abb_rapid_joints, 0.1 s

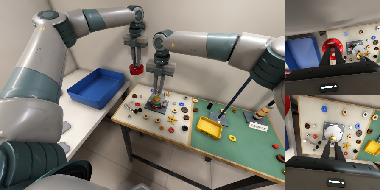R joints 105 -7 -98 73 -73 85 74, 584 167 928, 0 0 -100, 8 -100 0, 18. L joints 114 42 -108 76 107 -92 36, 694 357 993, 0 0 -100, 8 -100 0, 19. Torso joints 589. Base. Camera 131 40 1320, 66 32 -68, 44 -90 0
T_ROB_R: MoveAbsJ [104.7,-6.7,-97.8,72.9,-73.2,85.4,73.6], vmax, fine, tool0;
T_ROB_R: g_MoveTo 17.7;
T_ROB_L: MoveAbsJ [113.5,42.0,-107.9,75.6,107.0,-92.4,35.7], vmax, fine, tool0;
T_ROB_L: g_MoveTo 18.7;
Set_torso [588.5];
Set_base [0.0,0.0,0.0];

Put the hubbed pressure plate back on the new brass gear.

T_ROB_R: MoveAbsJ [104.7,-7.8,-98.6,72.0,-73.6,86.1,73.7], vmax, fine, tool0;
T_ROB_R: g_MoveTo 0.2;
T_ROB_L: MoveAbsJ [113.5,42.0,-107.9,75.5,107.0,-92.5,35.6], vmax, fine, tool0;
T_ROB_L: g_MoveTo 0.0;
Set_base [0.0,-0.1,0.0];
